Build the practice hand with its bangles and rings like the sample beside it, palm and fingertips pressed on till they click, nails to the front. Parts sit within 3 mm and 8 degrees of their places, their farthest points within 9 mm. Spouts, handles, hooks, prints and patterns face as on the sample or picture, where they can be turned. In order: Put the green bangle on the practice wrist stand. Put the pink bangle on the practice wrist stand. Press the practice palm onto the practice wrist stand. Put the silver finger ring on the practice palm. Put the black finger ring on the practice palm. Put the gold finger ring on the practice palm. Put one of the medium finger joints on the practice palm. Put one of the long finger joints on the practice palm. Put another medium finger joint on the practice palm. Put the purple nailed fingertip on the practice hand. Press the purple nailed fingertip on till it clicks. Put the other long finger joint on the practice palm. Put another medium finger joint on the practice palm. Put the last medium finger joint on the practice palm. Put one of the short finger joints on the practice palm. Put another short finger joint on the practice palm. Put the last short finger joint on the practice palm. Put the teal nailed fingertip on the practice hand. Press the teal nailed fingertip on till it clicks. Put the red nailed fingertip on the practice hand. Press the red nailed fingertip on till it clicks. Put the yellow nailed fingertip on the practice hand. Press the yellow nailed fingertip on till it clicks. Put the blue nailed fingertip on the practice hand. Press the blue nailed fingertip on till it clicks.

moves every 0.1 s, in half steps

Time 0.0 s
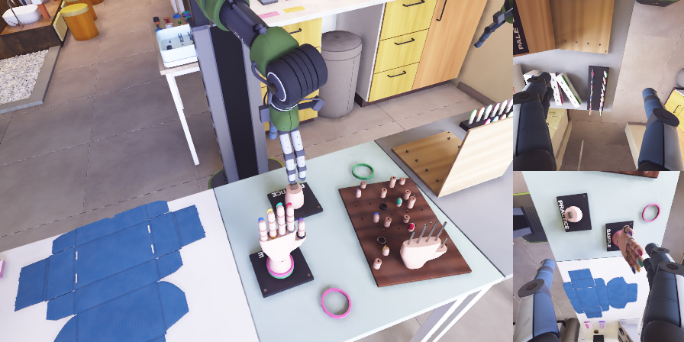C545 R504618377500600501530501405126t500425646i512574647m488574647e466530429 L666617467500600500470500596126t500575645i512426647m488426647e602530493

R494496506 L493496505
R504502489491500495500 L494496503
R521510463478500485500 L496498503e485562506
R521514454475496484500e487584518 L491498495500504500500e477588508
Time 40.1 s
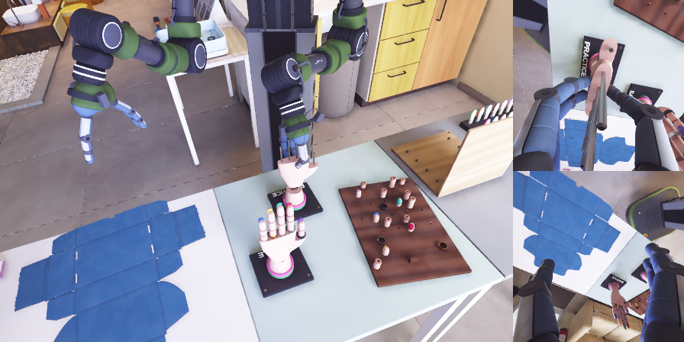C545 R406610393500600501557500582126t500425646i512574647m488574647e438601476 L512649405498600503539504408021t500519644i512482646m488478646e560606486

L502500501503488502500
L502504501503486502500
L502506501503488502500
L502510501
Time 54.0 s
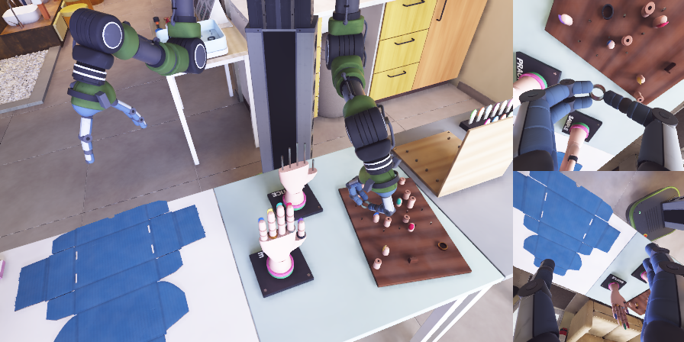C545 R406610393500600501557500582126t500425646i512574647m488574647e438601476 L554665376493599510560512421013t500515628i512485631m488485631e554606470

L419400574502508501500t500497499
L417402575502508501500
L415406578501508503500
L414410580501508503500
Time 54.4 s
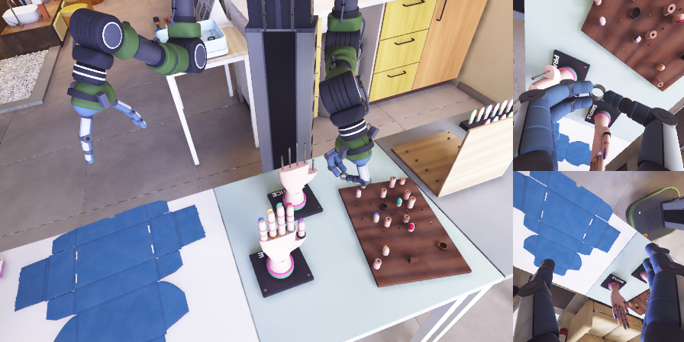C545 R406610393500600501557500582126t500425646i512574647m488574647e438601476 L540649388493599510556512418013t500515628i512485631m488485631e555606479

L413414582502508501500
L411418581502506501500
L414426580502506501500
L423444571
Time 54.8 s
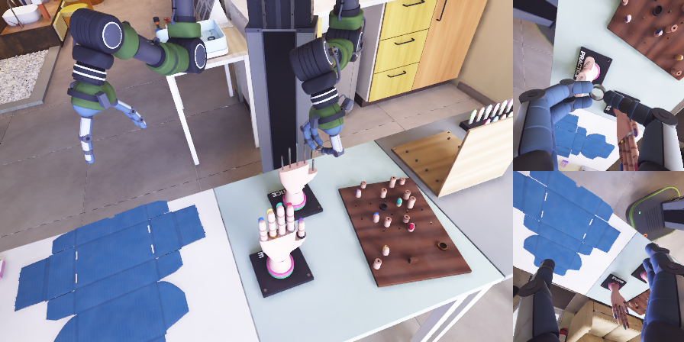C545 R406610393500600501557500582126t500425646i512574647m488574647e438601476 L526636401493599510553512416013t500515628i512485631m488485631e557606483

L438470557
L458504538502502501500
L478540522
L491568511
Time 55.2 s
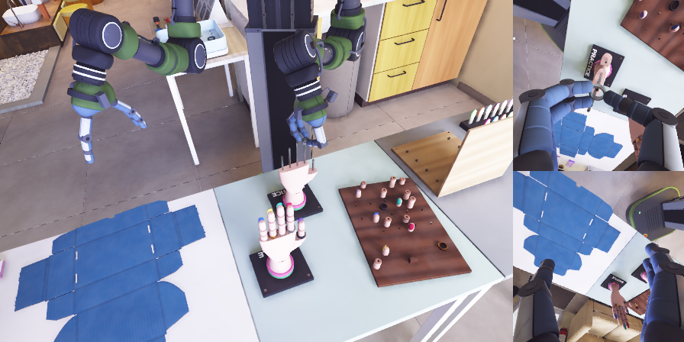C545 R406610393500600501557500582126t500425646i512574647m488574647e438601476 L519638407493599511552513416013t500515628i512485631m488485631e558606485

L497586505
L501586503
L501578503
L501556503
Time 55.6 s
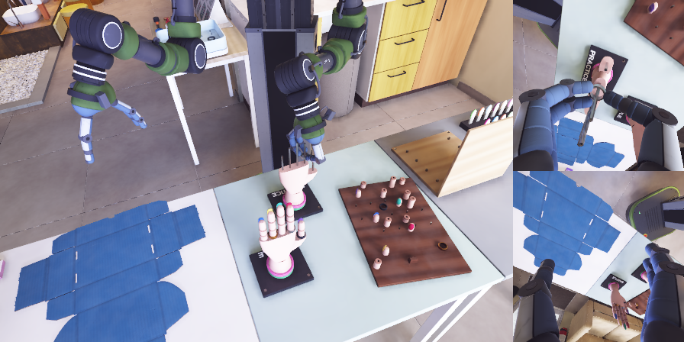C545 R406610393500600501557500582126t500425646i512574647m488574647e438601476 L519651407493599512552513416013t500515628i512485631m488485631e560606487

L501532503
hold
hold
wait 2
L502502501t500498499m500502498
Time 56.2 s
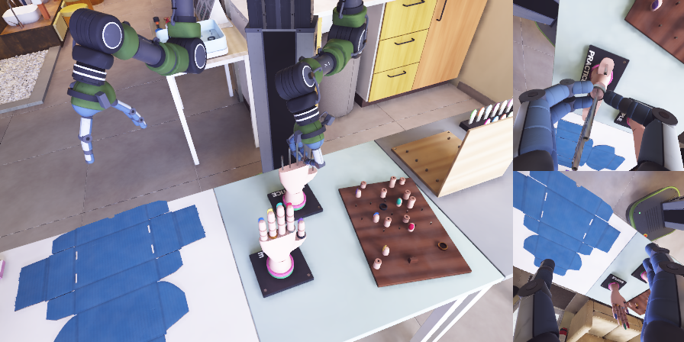C545 R406610393500600501557500582126t500425646i512574647m488574647e438601476 L519654407493599511552513416013t500515628i512485631m488485631e560606488

L503506499t500499500i500503498
L503508499m500501499
L502506501t500500501i500502499
L501504503
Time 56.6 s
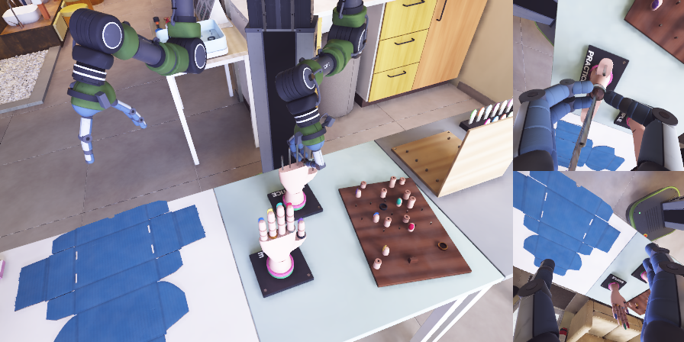C545 R406610393500600501557500582126t500425646i512574647m488574647e438601476 L519655407493599511552513416014t500516629i512485631m488485630e560606488

hold
Lt500499499m500501500
Li500501499m500499500
hold
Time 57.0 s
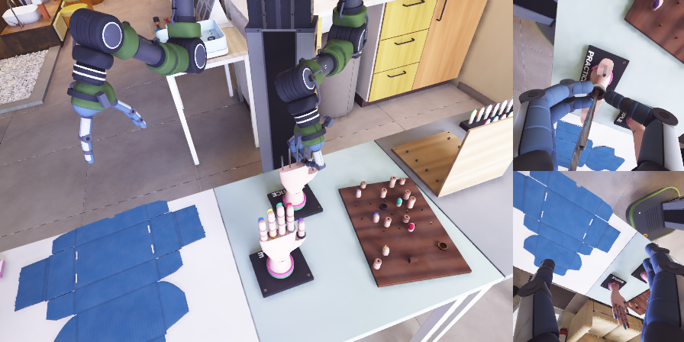C545 R406610393500600501557500582126t500425646i512574647m488574647e438601476 L519655407493599511552513416014t500516629i512485631m488485630e560606488

hold
Li500501500m500501500
Lt500500501i500501500m500501500
Lt500502500i500499500m500499500
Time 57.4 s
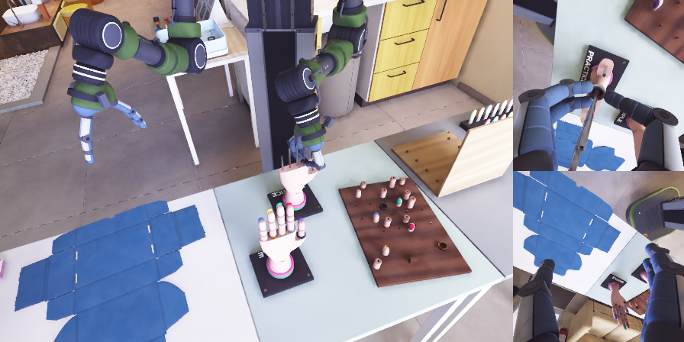C545 R406610393500600501557500582126t500425646i512574647m488574647e438601476 L519655407493599511552513416015t500516629i512485631m488484631e560606488

Lt500503500i500497500m500497500
Lt500504500i500496500m500496500
hold
Lt500502500i500498500
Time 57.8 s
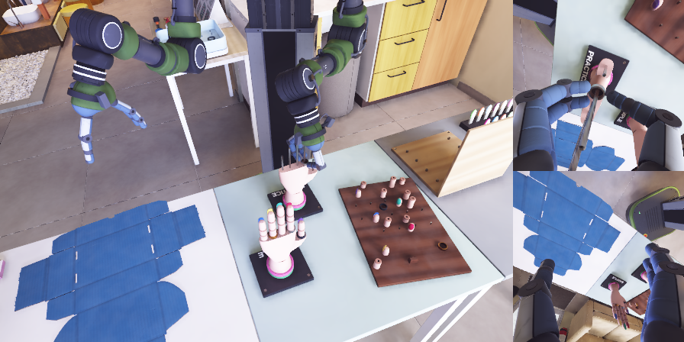C545 R406610393500600501557500582126t500425646i512574647m488574647e438601476 L519655407493599511552513416022t500520630i512481631m488481631e560606488

hold
L502490501
L502472501
L500446500
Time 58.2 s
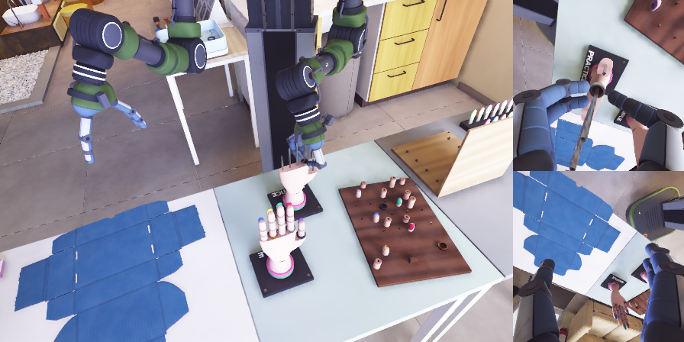C545 R406610393500600501557500582126t500425646i512574647m488574647e438601476 L520653407493599511552513416023t500521629i512480631m488480631e560606488

L499418502
L499406502
L502406501
L514428499500498500500
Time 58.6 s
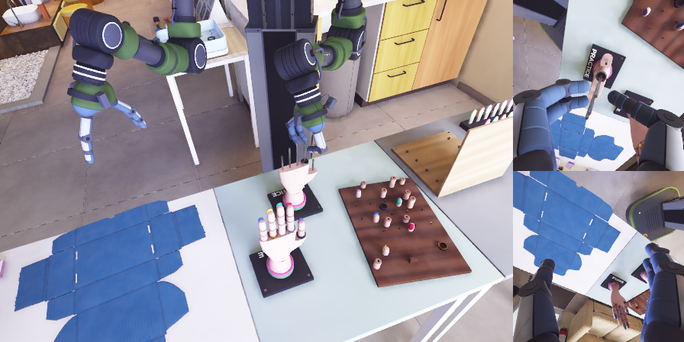C545 R406610393500600501557500582126t500425646i512574647m488574647e438601476 L519639407493599511552513415023t500521629i512480631m488480631e559606486

L535458495500496500500
L561494489501490498500
L589526481501482498500
L607550478500474500500
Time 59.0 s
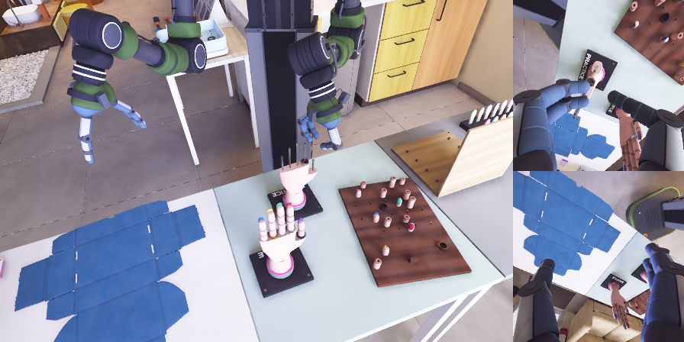C545 R406610393500600501557500582126t500425646i512574647m488574647e438601476 L529638404492599511557513419023t500521629i512480631m488480631e558606487

L618566475500470500500
L620576474500468500500
L619584476498468499500
L617588476499466497500
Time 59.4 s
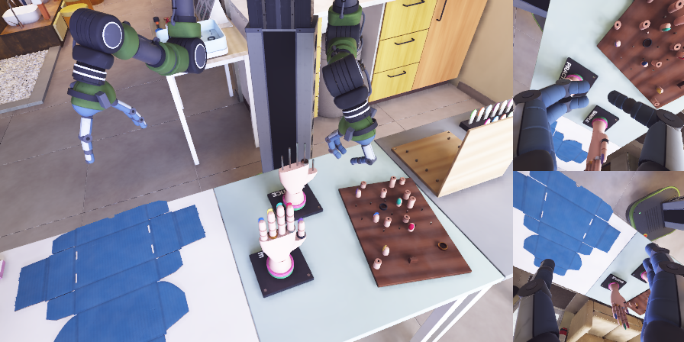C545 R406610393500600501557500582126t500425646i512574647m488574647e438601476 L548650400490599510570514430023t500521629i512480631m488480631e557606490

L614592477499466497500
L610596477499466497500
L607602478498466499500
L597606479498468499500
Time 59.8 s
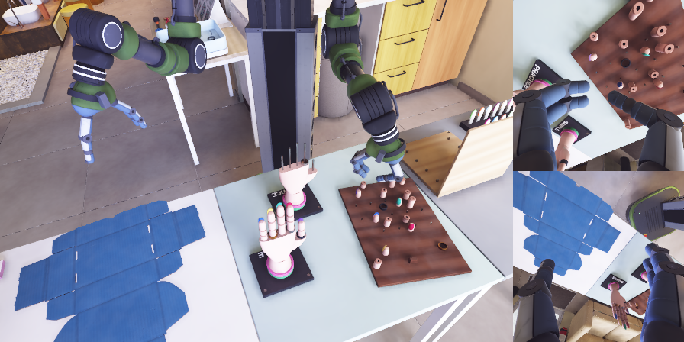C545 R406610393500600501557500582126t500425646i512574647m488574647e438601476 L566666396488599508582514445023t500521629i512480631m488480631e555606488

L586608482498470499500
L567600487499474497500
L543584492
L523558497499490497500
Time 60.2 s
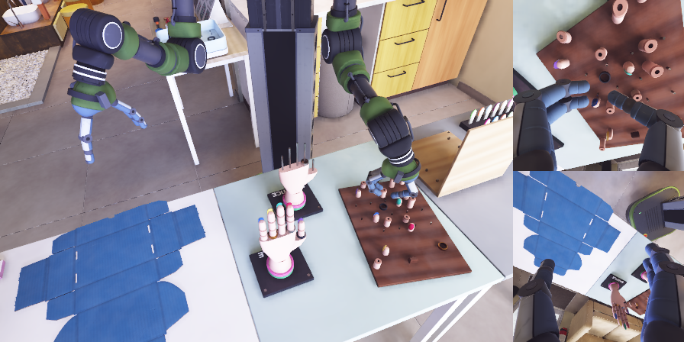C545 R406610392500600501557500582126t500425646i512574647m488574647e438601476 L576682393488599507589514456023t500521629i512480631m488480631e554606482

L510532499
L503514502498498499500
hold
hold
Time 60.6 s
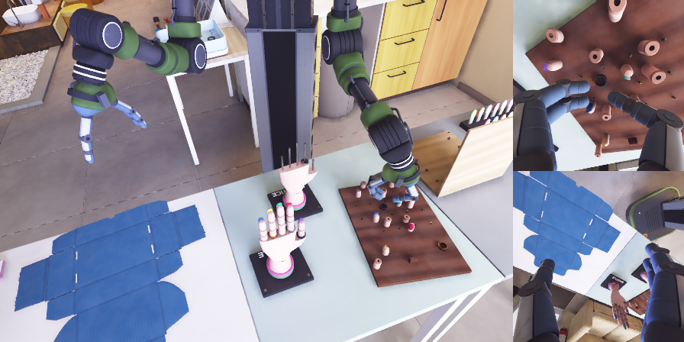C545 R406610393500600501557500582126t500425646i512574647m488574647e438601476 L577685393488599506590513458023t500521629i512480631m488480631e554606480

hold
L499508502500502500500
L499520502500504500500
L499534502500506500500
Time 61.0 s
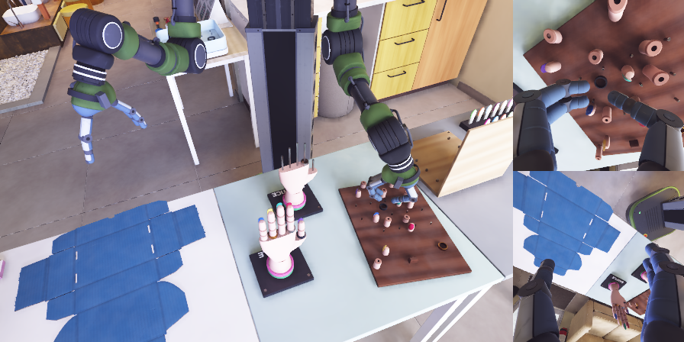C545 R406610393500600501557500582126t500425646i512574647m488574647e438601476 L577687393488599506589513457023t500521629i512480631m488480631e555606480

L499544502
L501544503500504500500
L501536503
L501526503
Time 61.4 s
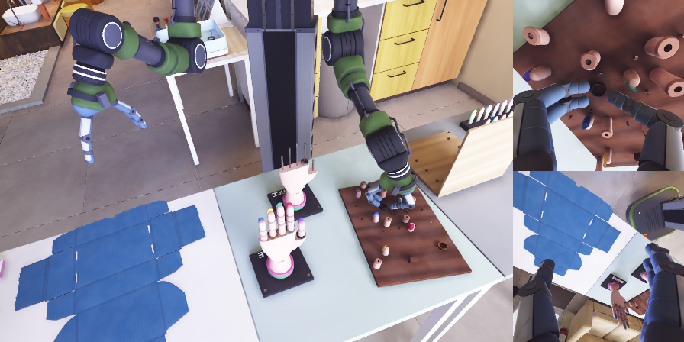C545 R406610393500600501557500582126t500425646i512574647m488574647e438601476 L577693393488599507588513455023t500521629i512480631m488480631e555606478

L501518503
hold
L499504502
Lt500501501
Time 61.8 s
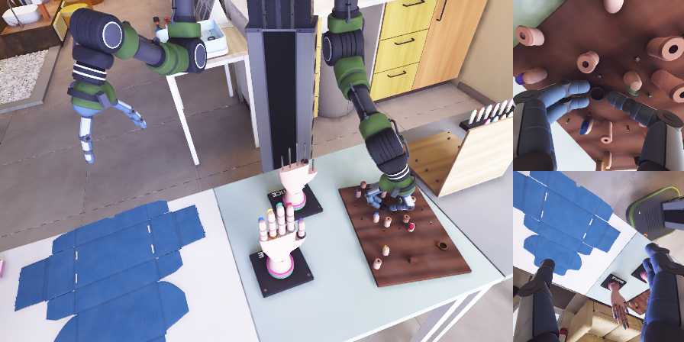C545 R406610393500600501557500582126t500425646i512574647m488574647e438601476 L577695393489599506588513455023t500520629i512480631m488480631e555606478

hold
Lt500502501
hold
Lt500496501i500505500m500505500
L499504502
Lt500496501i500505500m500505500
Lt500496501i500505500m500505500
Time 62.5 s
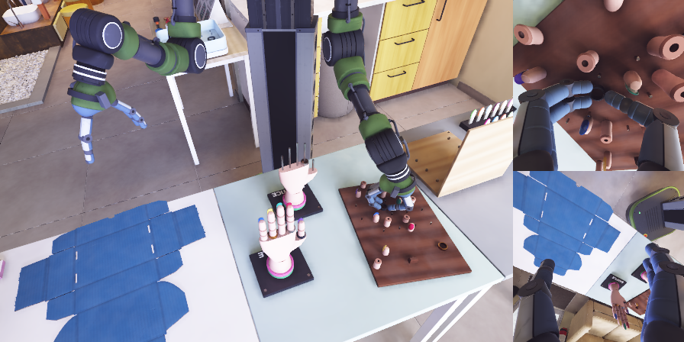C545 R406610393500600501557500582126t500425646i512574647m488574647e438601476 L577695393489599506588513454015t500516629i512484631m488485631e555606477

Lt500501501i500501500m500501500
Lt500499499i500502498m500502498
Lt500497498i500503498m500503498
L500504504t500496498i500504498m500503498
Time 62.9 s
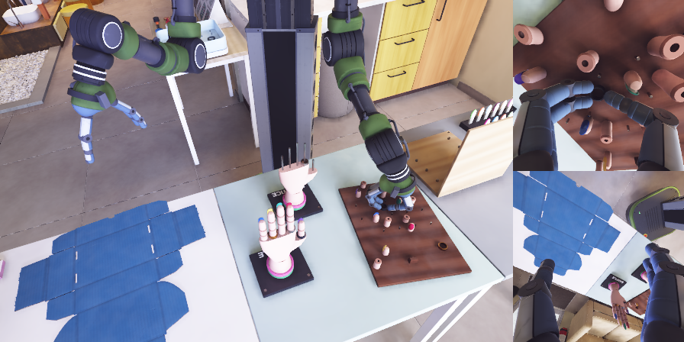C545 R406610393500600501557500582126t500425646i512574647m488574647e438601476 L577695393489599506588513454013t500516628i512485631m488485630e555606477

L500496504
L500484504
L495468504500502500500
L487450507500504500500
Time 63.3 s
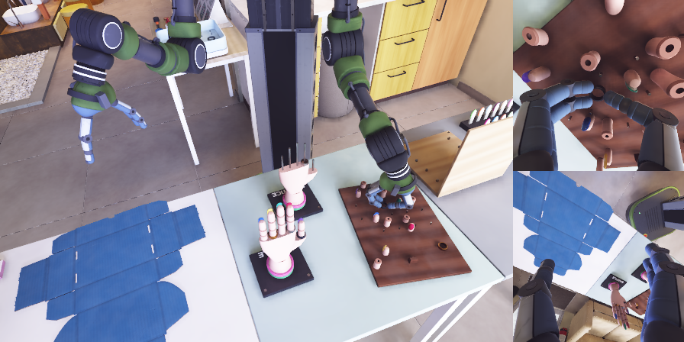C545 R406610392500600501557500582126t500425646i512574647m488574647e438601476 L577693393488599506588513454013t500515628i512485631m488485630e555606478

L471436511500514500500
L449422517500528500500
L430416522500540500500
L418412527499548502500
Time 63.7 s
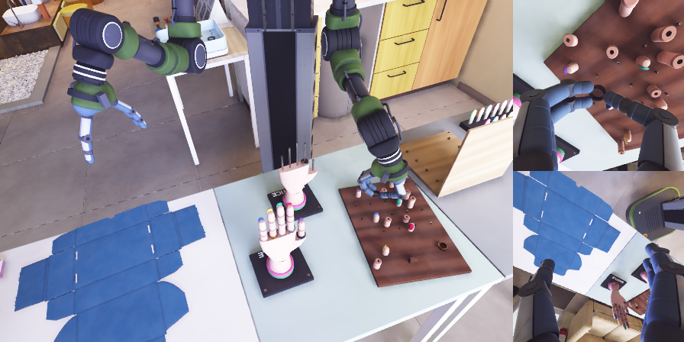C545 R406610393500600501557500582126t500425646i512574647m488574647e438601476 L568680396490599508580513441013t500515628i512485631m488485630e554606485

L412414531499550502500
L407416530499550502500
L404420531500552500500
L404422531502552501500
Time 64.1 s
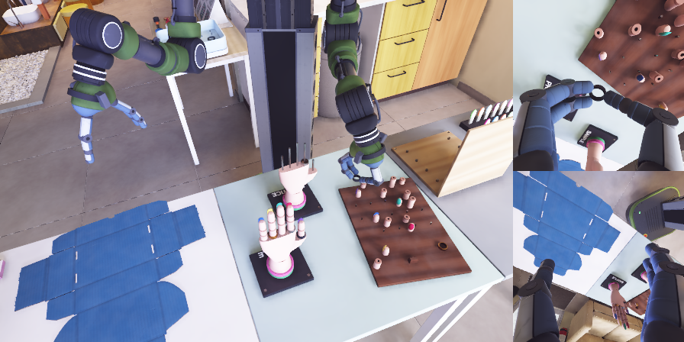C545 R406610393500600501557500582126t500425646i512574647m488574647e438601476 L553667400493599510560512421013t500515628i512485631m488485630e556605494

L403426533502552501500
L399428533501552503500
L399432533501550503500
L402440532501546503500
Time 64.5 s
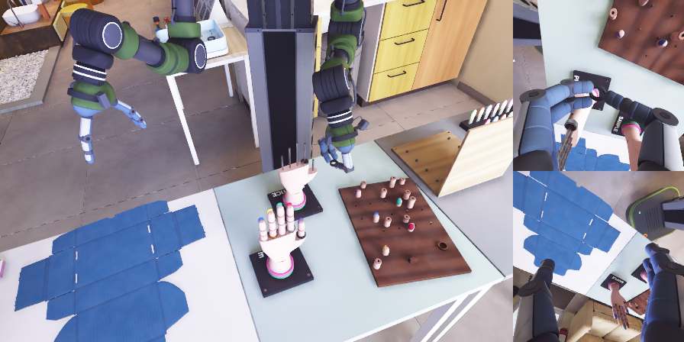C545 R406610393500600501557500582126t500425646i512574647m488574647e438601476 L537655405496599512535513407013t500515628i512485631m488485630e560605497

L413456529502538501500
L432480523502526501500
L453512517
L474544509
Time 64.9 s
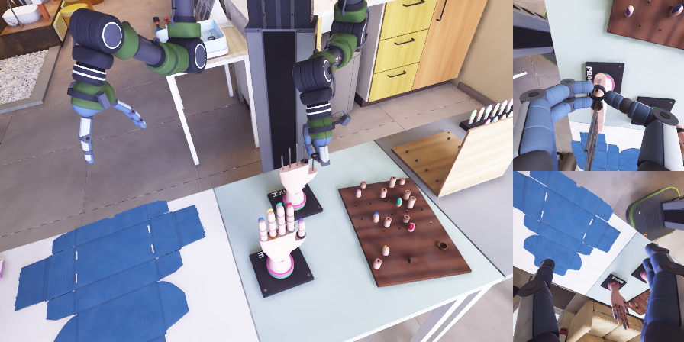C545 R406610393500600501557500582126t500425646i512574647m488574647e438601476 L527653409498599513521513403013t500515628i512485631m488485630e563605495

L490564506499502502500
L496566503
L501554503
hold
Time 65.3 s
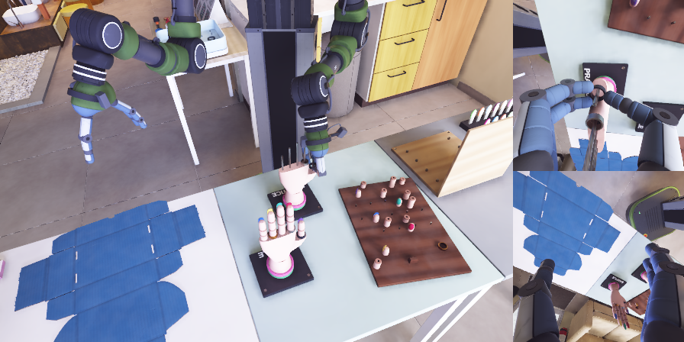C545 R406610393500600501557500582126t500425646i512574647m488574647e438601476 L526663409497599513521513403013t500515628i512485631m488485630e563605496

hold
hold
hold
hold
L502502501t500498500
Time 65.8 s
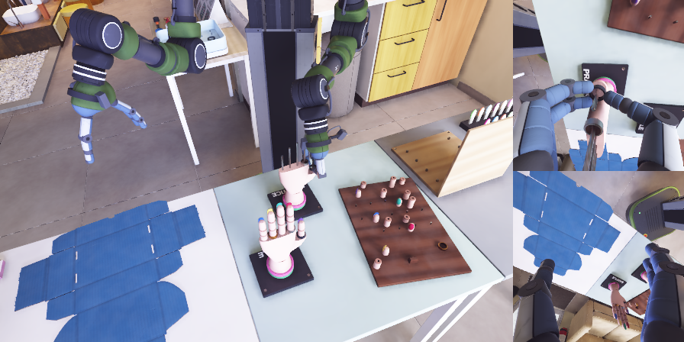C545 R406610393500600501557500582126t500425646i512574647m488574647e438601476 L526664409497599513521513403013t500515628i512485631m488485630e563605496

L502506501t500499500i500503498m500502499
L502508501t500499500i500502498
L500508500t500499500m500501499
Li500502499
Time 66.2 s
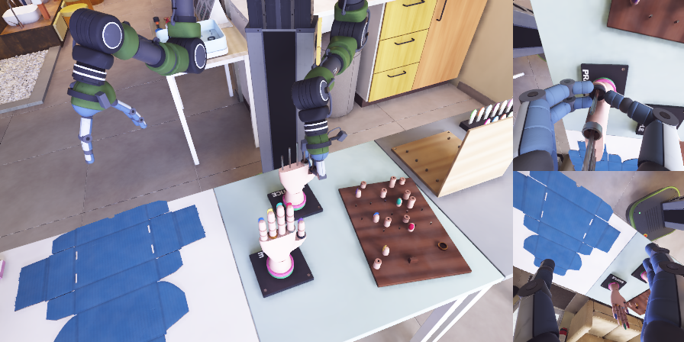C545 R406610393500600501557500582126t500425646i512574647m488574647e438601476 L526665409497599513521513403014t500516629i512485630m488485630e563605496

Li500501499
L501500503t500499500m500501500
hold
Li500501500
